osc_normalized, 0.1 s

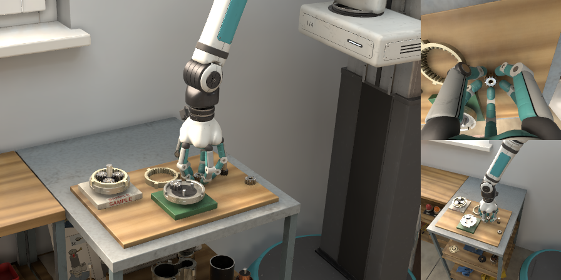R 568 96 27, 0 0 -100, -53 85 0, 36, tips 0 -26 147, 25 -8 146, 15 21 146, -15 21 146, -25 -8 146. Camera 1293 1396 812, -45 -78 -42, -87 48 4

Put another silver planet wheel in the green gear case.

[0.000, 0.000, 0.000, 0.000, 0.000, 0.000, 0.58, 0.000, 0.020, 0.000, -0.020, 0.006, 0.000, -0.013, -0.013, 0.000, 0.006, -0.013, 0.000, 0.019, 0.007, 0.000]
